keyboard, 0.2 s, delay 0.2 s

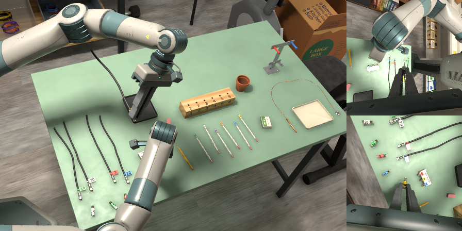R 70 1187 653, -3 99 12, 4 -12 99, 12. L -10 943 701, -34 87 -36, -72 -49 -49, 9. Camera 2071, 9 80 60, 99 -11 0

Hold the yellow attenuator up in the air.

R> a2 r20 s3 i6 e6 l2 x12 L> x9
